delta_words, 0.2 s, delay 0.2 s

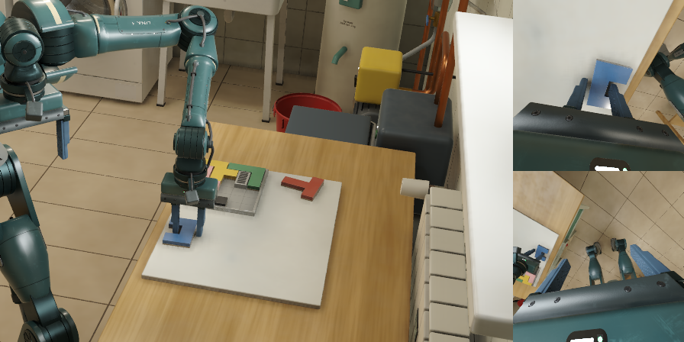R -321 745 1220, 0 100 0, -80 0 -60, 110. L -66 1053 1486, 0 100 0, -99 0 13, 40. Base. Camera 1083, 4 52 85, 100 -8 0

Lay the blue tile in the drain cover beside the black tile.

R right 0 L close 21 B500500500
